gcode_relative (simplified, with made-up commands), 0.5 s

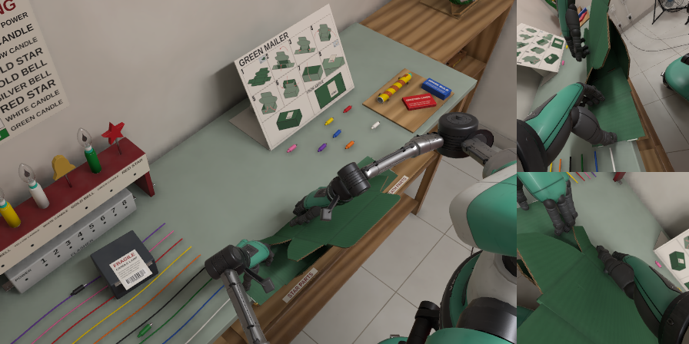R 458 -123 55, -23 2 -97, 97 -6 -24, 0, tips 65 96 80, 23 80 105, 5 84 111, -13 78 106, -31 69 91. L 540 62 17, 1 0 -100, 5 100 0, 71, tips 14 -3 125, 21 -88 126, 4 -90 125, -12 -93 122, -28 -94 108. Base. Camera 221 587 1142, 33 -55 -76, -86 -51 0

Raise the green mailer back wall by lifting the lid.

T1 G91 G1 X-9.8 Y0.4 Z50.0 A0.1 B2.4 C4.1 S0.0
T2 G91 G1 X0.0 Y0.0 Z0.0 A0.0 B0.0 C0.0 S74.0
